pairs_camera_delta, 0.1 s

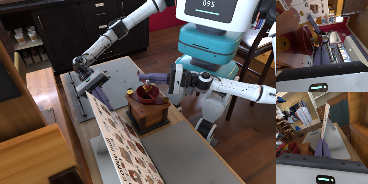R -113 68 717, 56 73 -39, -77 63 7, 3. L 16 -62 786, -99 -6 12, -4 -75 -66, 4. Base. Camera 1455, -3 -75 -66

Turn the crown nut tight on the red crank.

R: position x=-5 y=-4 z=+4 rotation rx=-0.1 ry=-0.1 rz=+0.3 grip=-3 | L: position x=+0 y=+0 z=+0 rotation rx=-0.1 ry=+0.0 rz=-0.1 grip=-4 | base forward=+0 left=+0 turn_left=+0.0
